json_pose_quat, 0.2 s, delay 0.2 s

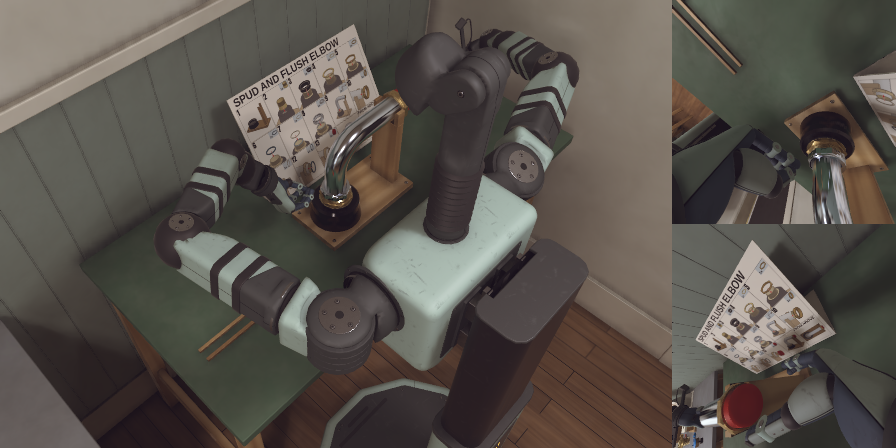R 460 -470 1018, 1 100 0, 64 0 -77, 80, tips 13 -7 104, 20 85 106, 6 86 105, -8 34 55. L 462 -79 956, -1 -94 -34, 50 -30 81, 0, tips 10 -36 101, 20 -39 105, 3 -42 105, -10 -42 102. Base. Camera -239 533 2013, 43 -44 -79, -72 -70 0
{"right": {"position": [0.460, -0.470, 1.018], "rotation": [0.666, -0.664, -0.237, -0.244], "gripper": 0.080, "thumb": [0.013, -0.007, 0.104], "index": [0.020, 0.085, 0.106], "middle": [0.006, 0.086, 0.105], "ring": [-0.008, 0.034, 0.055]}, "left": {"position": [0.462, -0.079, 0.956], "rotation": [0.552, 0.793, 0.208, -0.152], "gripper": 0.000, "thumb": [0.010, -0.036, 0.101], "index": [0.020, -0.039, 0.105], "middle": [0.003, -0.042, 0.105], "ring": [-0.010, -0.042, 0.102]}, "base": [0.000, 0.000, 0.000]}

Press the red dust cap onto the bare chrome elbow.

{"right": {"position": [0.460, -0.475, 1.018], "index": [0.020, 0.086, 0.106], "middle": [0.005, 0.086, 0.105], "ring": [-0.008, 0.034, 0.056]}, "left": {"rotation": [0.553, 0.793, 0.208, -0.152], "thumb": [0.011, -0.036, 0.101], "index": [0.021, -0.042, 0.105], "middle": [0.003, -0.041, 0.105]}}
